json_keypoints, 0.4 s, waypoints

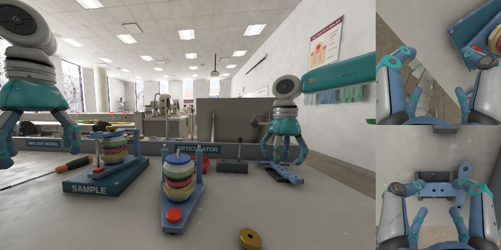R 531 -327 59, 0 1 -100, 56 -83 -1, 62, tips 0 -38 124, 38 0 123, 0 37 123, -37 0 123. L 425 257 129, 0 -1 -100, 100 3 0, 96, tips 0 55 123, 54 0 123, 0 -54 123, -55 0 123. Base. Camera 169 -6 203, 99 -7 -11, -7 -100 0
{"right": {"points": [530.3, -328.2, 178.6, 507.5, -293.5, 58.9, 553.6, -360.9, 58.4], "thumb": [0.0, -37.7, 123.5], "index": [37.8, 0.0, 123.1], "middle": [0.0, 37.2, 123.2], "ring": [-37.5, 0.0, 123.4]}, "left": {"points": [424.5, 258.3, 248.5, 482.8, 259.0, 128.7, 367.1, 255.6, 128.3], "thumb": [0.0, 54.9, 123.1], "index": [54.2, 0.0, 123.0], "middle": [0.0, -54.4, 123.1], "ring": [-55.2, 0.0, 123.3]}, "base": [0.0, 0.0, 0.000]}

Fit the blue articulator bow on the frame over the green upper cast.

{"right": {"points": [529.0, -330.2, 148.2, 506.2, -295.4, 28.5, 552.3, -362.9, 27.9], "thumb": [0.0, -38.0, 123.5], "index": [38.2, 0.0, 123.3], "middle": [0.0, 37.6, 123.3], "ring": [-37.8, 0.0, 123.5]}, "left": {"points": [424.7, 258.0, 248.6, 483.1, 258.7, 128.8, 367.1, 255.2, 128.4], "thumb": [0.0, 54.9, 123.2], "index": [54.7, 0.0, 122.6], "middle": [0.0, -54.7, 123.1], "ring": [-55.6, 0.0, 123.1]}, "base": [-0.1, 0.0, 0.000]}
